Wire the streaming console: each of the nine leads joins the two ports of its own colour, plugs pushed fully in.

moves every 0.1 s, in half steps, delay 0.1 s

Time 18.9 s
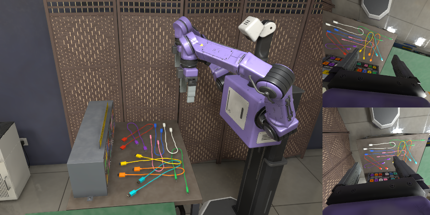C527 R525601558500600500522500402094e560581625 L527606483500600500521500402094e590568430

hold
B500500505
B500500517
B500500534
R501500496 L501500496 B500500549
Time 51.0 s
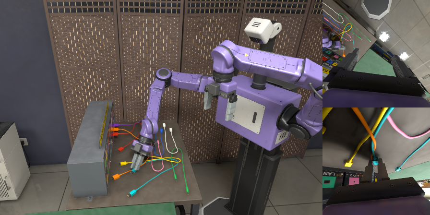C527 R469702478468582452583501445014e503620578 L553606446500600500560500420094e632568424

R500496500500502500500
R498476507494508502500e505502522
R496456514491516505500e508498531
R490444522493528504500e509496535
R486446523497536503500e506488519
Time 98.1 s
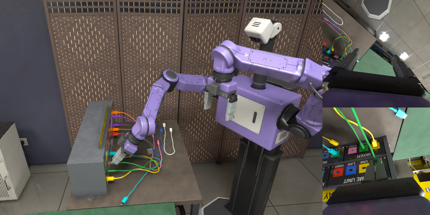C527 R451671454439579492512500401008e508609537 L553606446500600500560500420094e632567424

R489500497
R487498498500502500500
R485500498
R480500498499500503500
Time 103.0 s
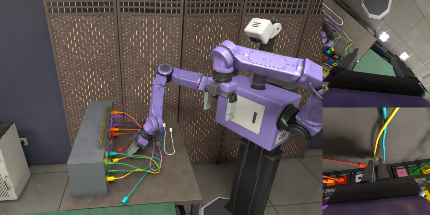C527 R459700504440579491516501401015e505615581 L553606446500600500560500420094e632568424

hold
R500502500500498500500
R500500500500498500485
hold
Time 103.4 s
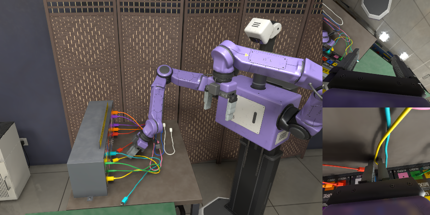C527 R459703504440579490516500401015e504616580 L553606446500600500560500420094e632568424

hold
hold
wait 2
R503498503500502500500
R517498516500510500500
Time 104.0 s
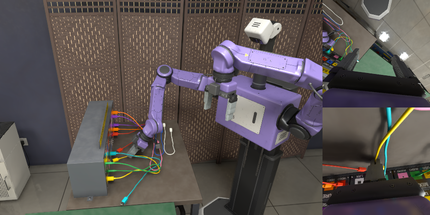C527 R459703504440579490517500401003e504616580 L553606446500600500560500420094e632568424

R535498533500518500500e505506522
R548500548500524500500
R551500555501526502500
R548500558501528502500
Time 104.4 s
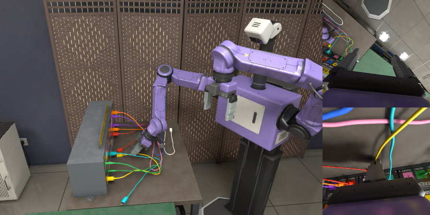C527 R465703510439579496506500400003e505616583 L553606446500600500560500420094e632568424

R540500555500526500512
R526500538
hold
hold
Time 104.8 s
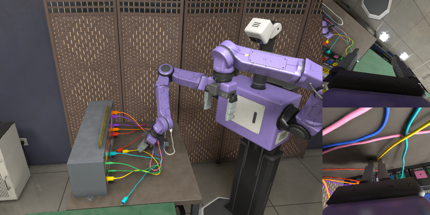C527 R472703518439579504493500400015e507617588 L553606446500600500560500420094e632568424

hold
hold
R500498500
R495482497500498500500
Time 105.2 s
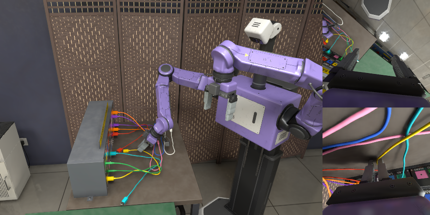C527 R472703519439579504493500400015e507617589 L553606446500600500560500420094e632568424

R490466495500492500511
R479464486500480500500
R471476480500470500500
R465486475501462502500
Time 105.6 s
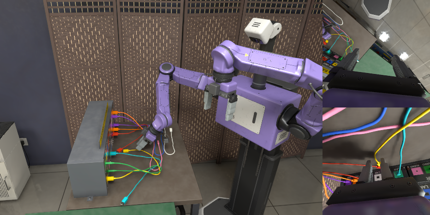C527 R469698517439579500500500400026e508616591 L553606446500600500560500420094e632568424

R463490474500460500500
R463492474500460500500
R465490475500464500500
R478494484498476501500
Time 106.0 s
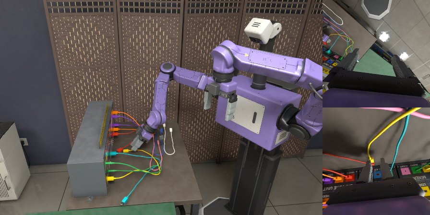C527 R462696513441579486524501403026e510616594 L553606446500600500560500420094e632568424

R489496491498488501500
hold
hold
hold
R483512518500512500500
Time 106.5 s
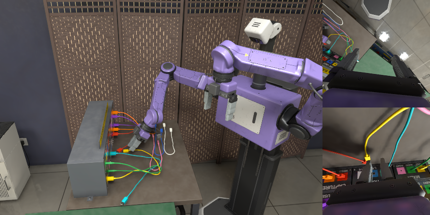C527 R460695511442579480532500405026e510616596 L553606446500600500560500420094e632568424

R466522534500524500500e496508493
R461534535502526499500e492512488
R469538522500518500500
R484530509
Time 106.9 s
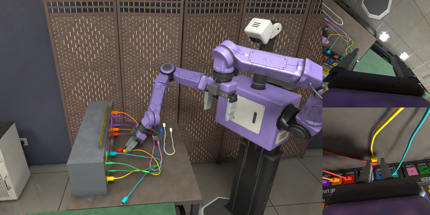C527 R455700516440579488520500402026e509618595 L553606446500600500560500420094e632568424

R495518504
hold
hold
R500500500
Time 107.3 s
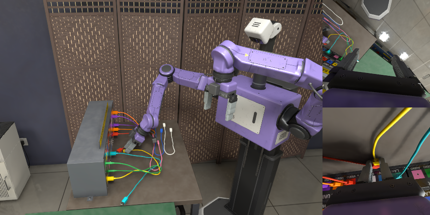C527 R454703516440579489518500402026e508619593 L553606446500600500560500420094e632568424

R500500500500500500474
hold
hold
hold
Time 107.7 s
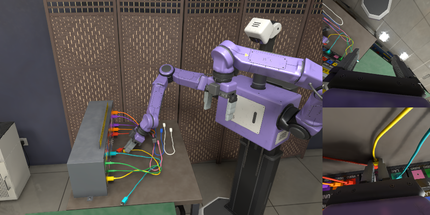C527 R454703516440579489518500402016e508619593 L553606446500600500560500420094e632568424

R503482497
R506450492500502500500
R509414481
R509390470
R511378461502504499500
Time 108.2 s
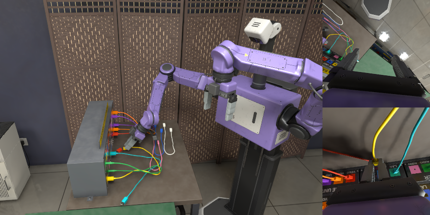C527 R454696515440579489518500402016e509617594 L553606446500600500560500420094e632568424

R510374457
R509380447502504499500e497450465
R504392432500504500500e492452448
R501422410
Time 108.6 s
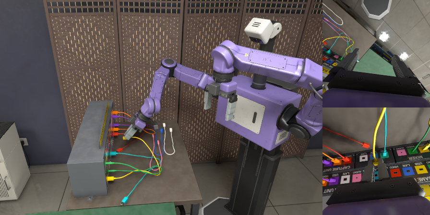C527 R456674508440579491516500401016e510608591 L553606446500600500560500420094e632568424

R496456388501504502500
R496486373
R496498365500504500500e492482362
R494508372498502501500e497502371
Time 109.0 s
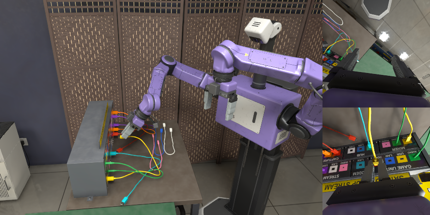C527 R456663490439579493513501401016e507600573 L553606446500600500560500420094e632567424

R489522384498502501500e501518382
R479534414e501528410
R468538451e499532442
R467532481
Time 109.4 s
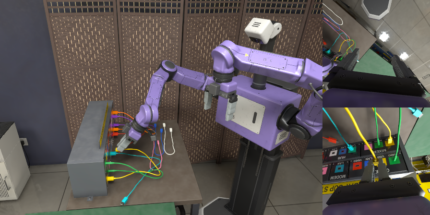C527 R454666468439579494512501401016e507602551 L553606446500600500560500420094e632568424

R476520497
hold
hold
hold
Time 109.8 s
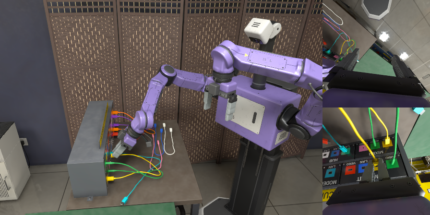C527 R449671466439579493512501401016e506605547 L553606446500600500560500420094e632568424

hold
R496500499
R492500500
R487500500
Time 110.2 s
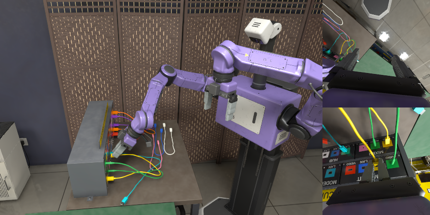C527 R449671466439579493512501401016e506605547 L553606446500600500560500420094e632568424

R487500498
R482500497499500503500
R480500498
R479502498499500498500
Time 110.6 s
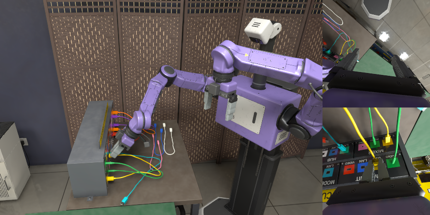C527 R447671466439579493512501401016e506606547 L553606446500600500560500420094e632568424

R474506498500500494500
R470510497501500502500
R465514496498500513500
R470514497498500515500
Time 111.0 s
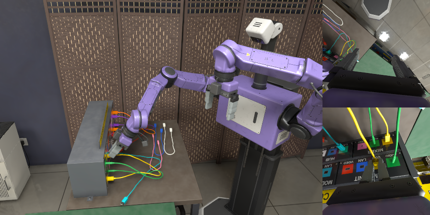C527 R445671465441580493512500401016e506608545 L554605447499600500560500420094e632568424

hold
hold
hold
R485504500500500500500
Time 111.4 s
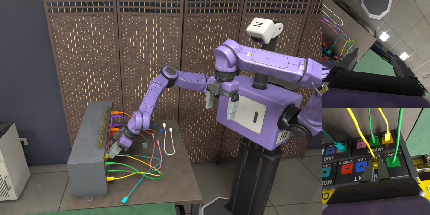C527 R445671465437577493512500401016e506607545 L554605447499600500560501420094e632568424

R496500501501500496500
R501498502
R503498501499500498510
hold
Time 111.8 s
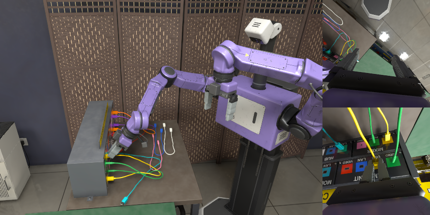C527 R444671465439579493512500401016e506606546 L553606446500600500560500420094e632568424

hold
hold
R504496501
R520476502e499490511
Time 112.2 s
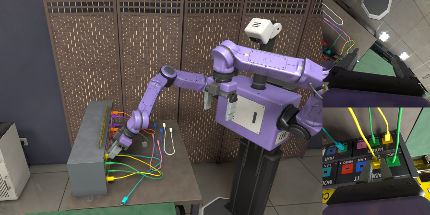C527 R445671465439579493512500401026e506606546 L553606446500600500560500420094e632568424

R537454510500504500493
R549446537500516500500
R552458572500532500500
R551478603502548499500e511454549
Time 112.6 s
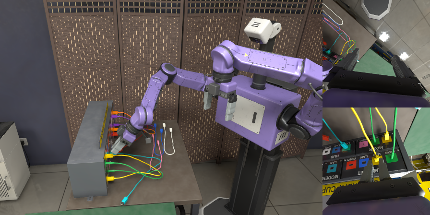C527 R450664467439579494509500400019e507602549 L553606446500600500560500420094e632568424

R547492624502560499500e511460549
R546500632502566499500e513464548
R546500634500566500500e515462548
R548500634502566499500e519462547
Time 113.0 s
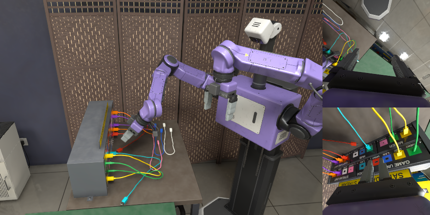C527 R459662487440579514477500403019e509594558 L553606446500600500560500420094e632568424

R551500635502566499500e521464548
R552502633501568497500
R552502633501568497500e537448537
R553502630501566497500e551430524
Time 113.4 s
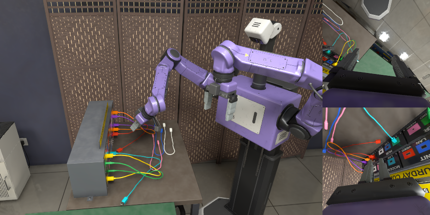C527 R468662511450579536441499419019e513588568 L553606446500600500560500420094e632568424

R554500632502566499500e565420513
R555498629502568499500e577416499
R555498629500568500500e584420486
R556502625500568500500e582428474
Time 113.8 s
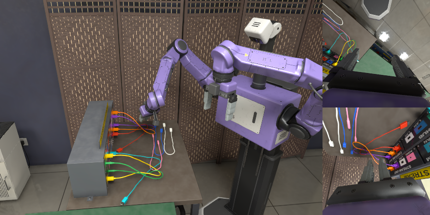C527 R478662534468579552414500448019e523575571 L553606446500600500560500420094e632568424

R555514617500566500500e570446463
R550548587502548499500e543468443
R546584555502528499500e516490417
R542610527e496510392
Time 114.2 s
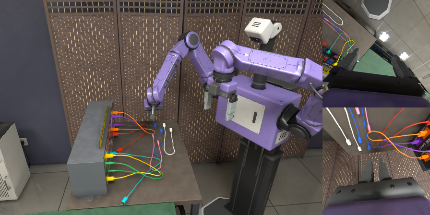C527 R488665554490579560401500484019e535565566 L553606446500600500560500420094e632568424

R539616511e489526378
R533606504e490536380
R526586504e493538397
R518552503e497526438
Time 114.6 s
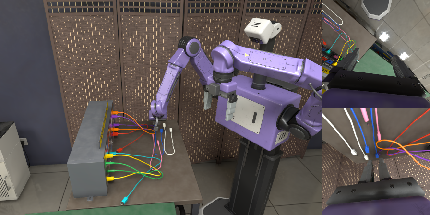C527 R495685557493578562401500489019e534569545 L553606446500600500560500420094e632568424

Re500510473
R502504499
hold
hold
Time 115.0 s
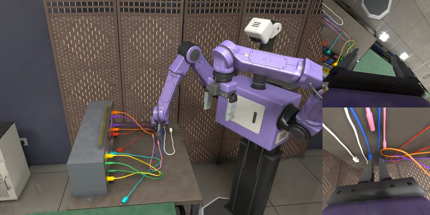C527 R497692558493579561401500489019e533572537 L553606446500600500560500420094e632567424

R481514481498498501500e496518474
R463530463498496501500e491536450
R456546459e487552437
R462548472e485552444
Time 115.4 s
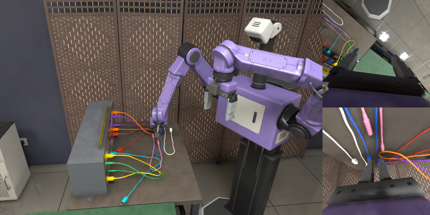C527 R494694555492579561401500488019e532575533 L553606446500600500560500420094e632568424

R471540494500498500500e489542457
R479526513e495530470
R487518519e500520479
R494512514498500501481e502514485
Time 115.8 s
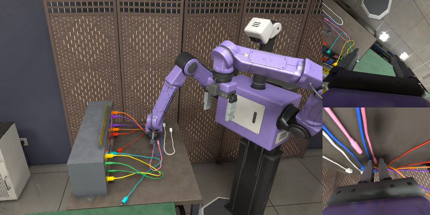C527 R488701553492579561401500486019e530583524 L553606446500600500560500420094e632567424

R498508507e501508489
hold
hold
R499502498
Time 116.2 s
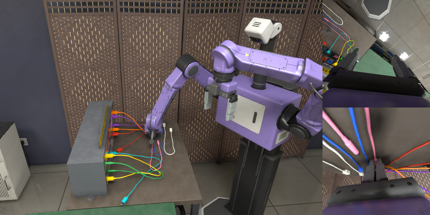C527 R487703554491579560401500486008e530585522 L553606446500600500560500420094e632567424

R503500476
R502496453500496500500
R495478439500482500500
R482460441500466500500
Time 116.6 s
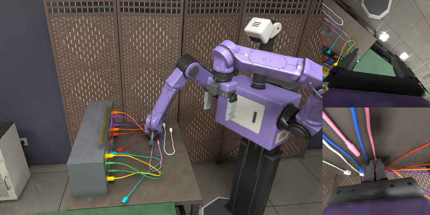C527 R487703551491579560401500486008e531585521 L553606447500600500560500420094e632567424

R464450446500450500500e539464503
R450450453500440500500e532466509
R438456455500434500500e525470513
R429460453500432500500
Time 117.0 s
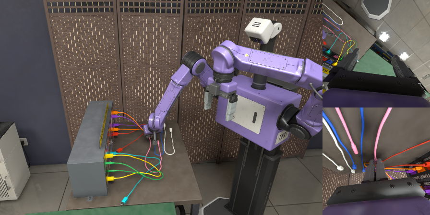C527 R482695541476579556408500460008e538580520 L553606446500600500560500420094e632568424

R427464447500432500500
R430466442501432502500
R434470437499432503500e504486513
R439474433498432501500
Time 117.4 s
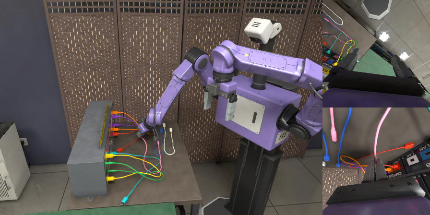C527 R469688532455579541433500426008e540576523 L553606446500600500560500420094e632568424

R445480423498432501500
R448486416498432501500
R456490407499432503500
R465492402500436500500e487506504
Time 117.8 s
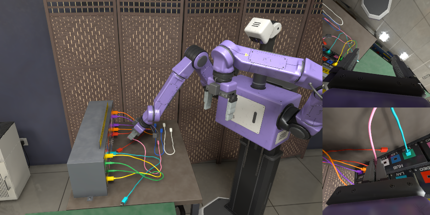C527 R458684519442579518470500405008e540575525 L553606446500600500560500420094e632568424

R479494391500452500500e476510512
R488496382500468500500e467514515
R497498375498478501500e470522503
R501502376498482501500e472528492
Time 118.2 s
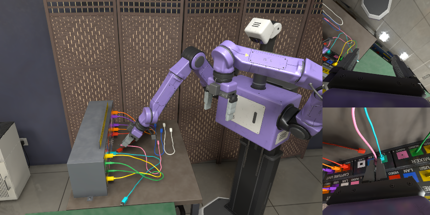C527 R454683500439579499501500400008e536576526 L553606446500600500560500420094e632568424

R499526396498486501500
R491548423498490501500
R477554459
R469544480
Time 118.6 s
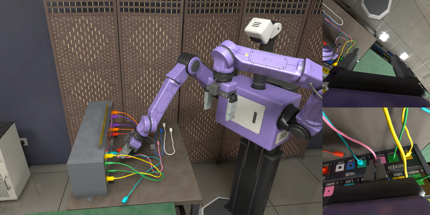C527 R453687481439579493511500401008e531584523 L553606446500600500560500420094e632568424

R474524496500500500500
hold
hold
R503500501
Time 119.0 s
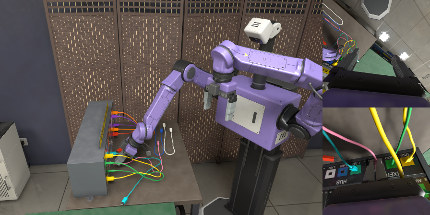C527 R448693478439579492512499401008e527590521 L552606446500600500560500420094e632568424

hold
R503502501499500498500
R511502503502498487500
R520500502503498476500
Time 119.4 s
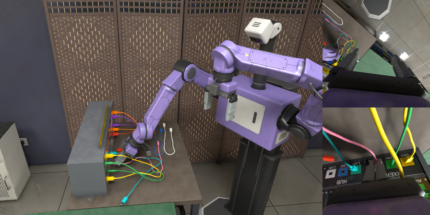C527 R448693478439579492512499401008e527590521 L553606446500600500560500420094e632568424

R513498500504498472500
R498500501503498476500
R492502500502498485500
R494500500
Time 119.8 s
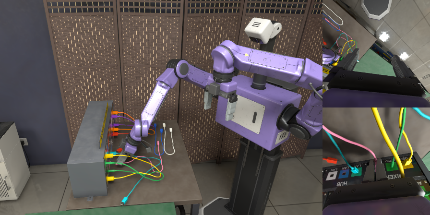C527 R450693479451587493513500401008e519591531 L553606446500600500560500420094e632568424

hold
hold
hold
hold
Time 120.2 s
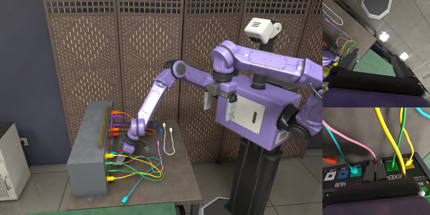C527 R450693478454589493513499401008e517592533 L553606446500600500560500420094e632568424

R504500501499498511500
R509500501496496522500
R504498501497496524500e549476449
R494496500498496520500
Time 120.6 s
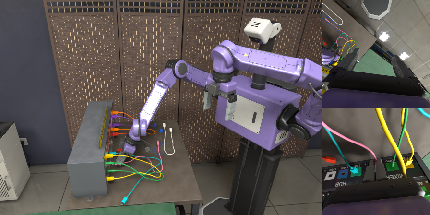C527 R450693479449586492515499401008e520590530 L552606446500600500560500420094e632568424

R489498499
hold
hold
hold
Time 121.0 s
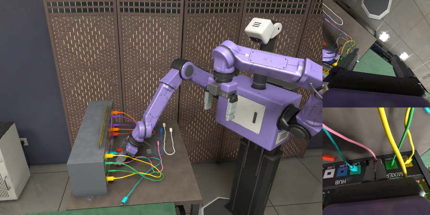C527 R449693479442581490516500401008e525589525 L553606446500600500560500420094e632568424

hold
hold
hold
R494500500
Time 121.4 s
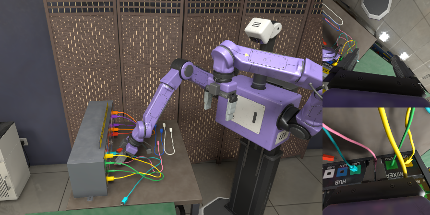C527 R449693479442581490516500401008e525589525 L553606446500600500560500420094e632568424

R489500499
R487500498
R484500497
R482500497499500503500
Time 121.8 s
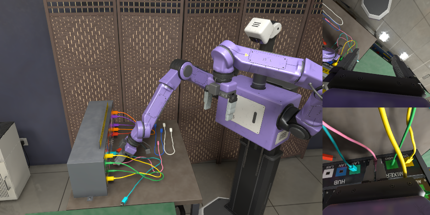C527 R448693478442581490516500401008e523590525 L553606446500600500560500420094e632568424

R480500496
R475498495500500500500
R467498496501500496500
R459504496499500504500
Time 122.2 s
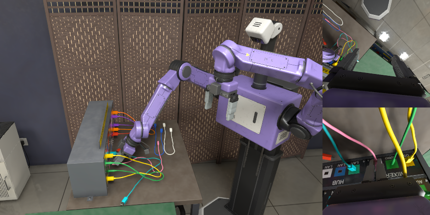C527 R447693478443582491516500401008e521592527 L554606446499600500560501420094e632568424

R455510495497500516500
R451510492497500511500
R466512492501500496500
R474506496501500491500
